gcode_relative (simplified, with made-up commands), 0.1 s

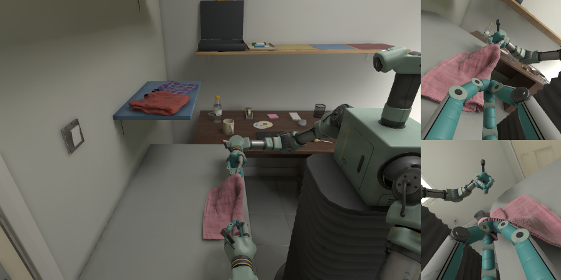R 476 -162 899, 4 100 -9, 47 -10 -88, 0, tips 0 -3 147, 3 7 149, -12 2 148. L 477 113 899, 3 -100 -9, -47 -9 88, 0, tips 0 2 147, 7 -5 148, -5 -6 148. Base. Camera 521 699 1543, 7 -88 -48, -100 -7 -2

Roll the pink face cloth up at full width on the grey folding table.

T1 G91 G1 X0.9 Y-0.4 Z0.1 A-0.1 B-3.8 C0.3 S29.1
T2 G91 G1 X0.8 Y-0.1 Z0.1 A0.1 B-3.9 C-0.4 S27.5
